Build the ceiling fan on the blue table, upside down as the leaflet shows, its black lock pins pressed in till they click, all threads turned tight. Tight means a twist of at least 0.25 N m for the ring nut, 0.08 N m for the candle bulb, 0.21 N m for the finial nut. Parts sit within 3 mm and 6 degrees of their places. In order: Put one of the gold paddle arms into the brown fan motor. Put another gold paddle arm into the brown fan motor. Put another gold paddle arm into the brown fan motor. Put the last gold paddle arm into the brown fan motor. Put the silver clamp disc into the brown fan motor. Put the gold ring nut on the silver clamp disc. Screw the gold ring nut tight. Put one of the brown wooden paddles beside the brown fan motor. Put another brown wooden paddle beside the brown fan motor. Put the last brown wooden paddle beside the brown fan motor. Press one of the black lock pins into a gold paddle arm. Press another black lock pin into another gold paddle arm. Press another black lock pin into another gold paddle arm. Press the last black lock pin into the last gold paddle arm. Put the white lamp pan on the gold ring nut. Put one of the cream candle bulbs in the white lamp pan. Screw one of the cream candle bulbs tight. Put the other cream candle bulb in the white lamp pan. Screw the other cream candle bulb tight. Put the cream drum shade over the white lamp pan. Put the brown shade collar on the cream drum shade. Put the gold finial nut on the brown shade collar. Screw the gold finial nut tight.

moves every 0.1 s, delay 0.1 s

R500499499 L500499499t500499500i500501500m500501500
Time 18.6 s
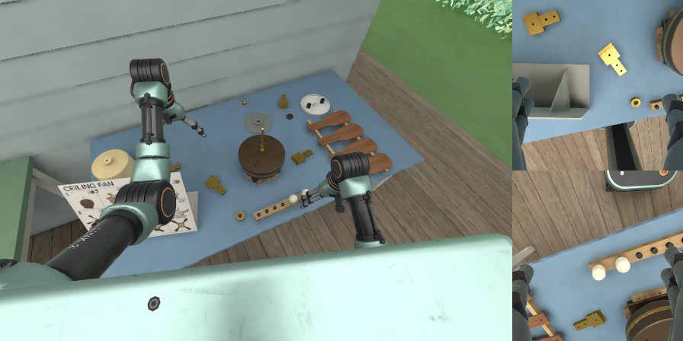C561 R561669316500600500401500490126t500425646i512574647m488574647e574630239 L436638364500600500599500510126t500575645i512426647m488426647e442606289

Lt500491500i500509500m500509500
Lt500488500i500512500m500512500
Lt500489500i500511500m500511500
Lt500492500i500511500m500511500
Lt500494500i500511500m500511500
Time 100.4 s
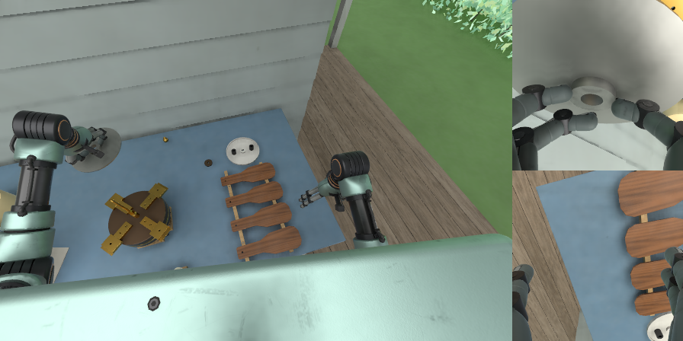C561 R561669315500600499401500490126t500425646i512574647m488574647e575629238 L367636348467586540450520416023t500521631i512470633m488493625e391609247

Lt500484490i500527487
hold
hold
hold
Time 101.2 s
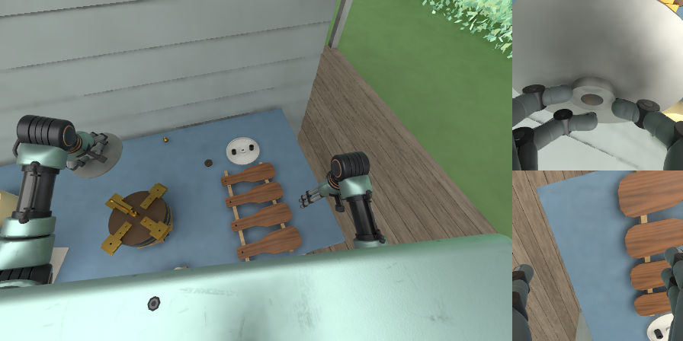C561 R561669315500600500401500490126t500425646i512574647m488574647e575629239 L370637339462586534455515412023t500521631i512470633m488493625e391611243

R502499498 L520509453494489504500
L520513454494488502500
L518518458496488501500
L515520464498488500500
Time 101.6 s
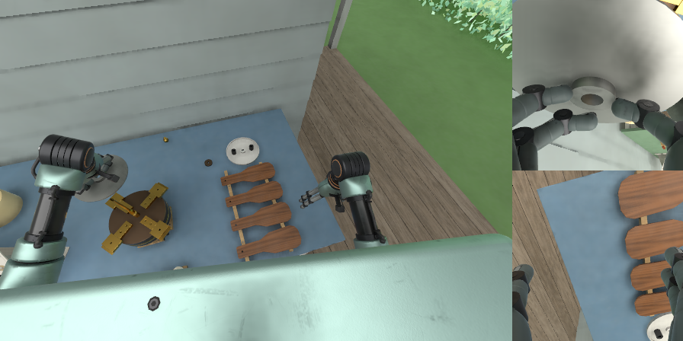C561 R561669316500600500401500490126t500425646i512574647m488574647e574630240 L377643321454586521470507405023t500521631i512470633m488493625e395615233

L512517473499491500500
L508511481500494500500
L505505489500496500500
hold
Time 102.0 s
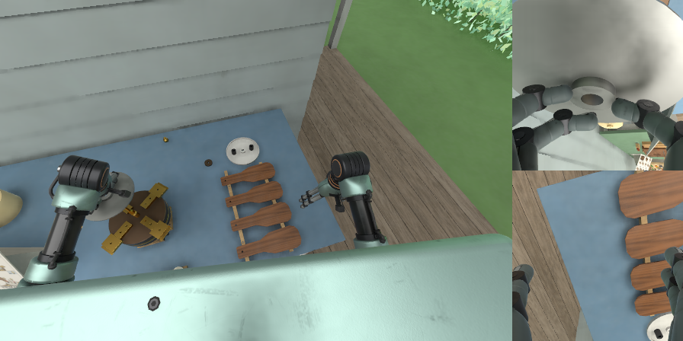C560 R561669316500600500401500490126t500425646i512574647m488574647e574630240 L381649312452586515480506402023t500521631i512470633m488493625e398618227

L501499499
hold
hold
hold
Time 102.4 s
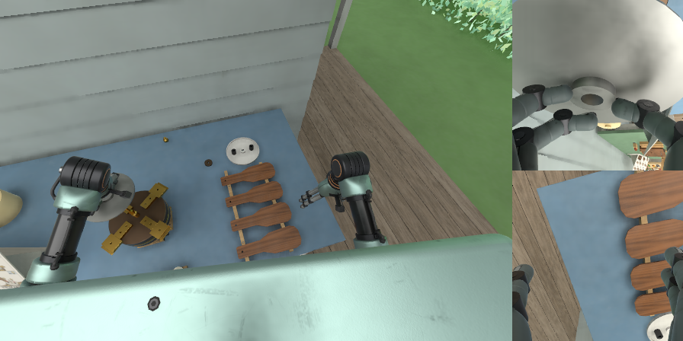C561 R561669316500600500401500490126t500425646i512574647m488574647e575630240 L381649312452586515480506402023t500521631i512470633m488493625e399618227

hold
L502498499
L502498499
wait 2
L499505497
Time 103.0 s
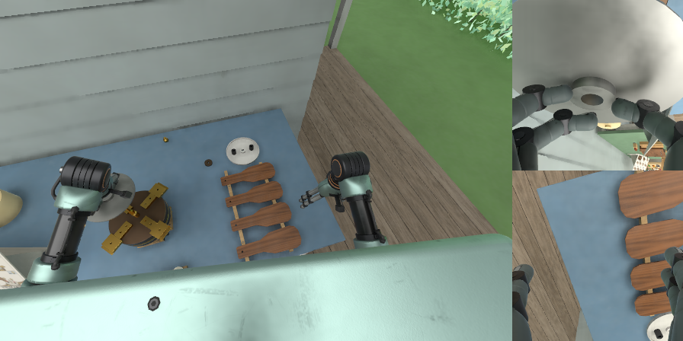C561 R561669316500600500401500490126t500425646i512574647m488574647e574630240 L381649312452586515480506402023t500521631i512470633m488493625e399618227

L497512496
L498519497
L500523498
L501525499
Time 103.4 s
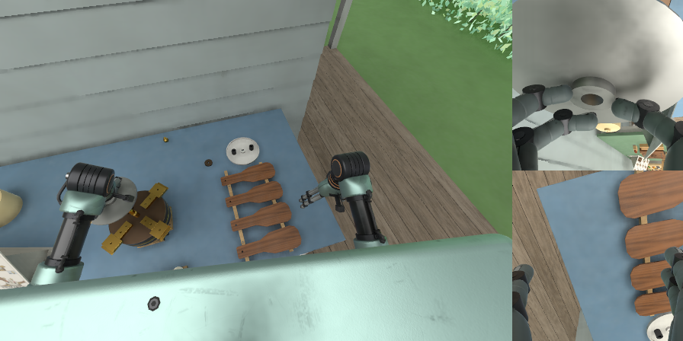C560 R561669316500600500401500490126t500425646i512574647m488574647e575630240 L380657311452587515480506402023t500521631i512470632m488493625e402620224

L501525499
L501525499
L501525499
L502525499
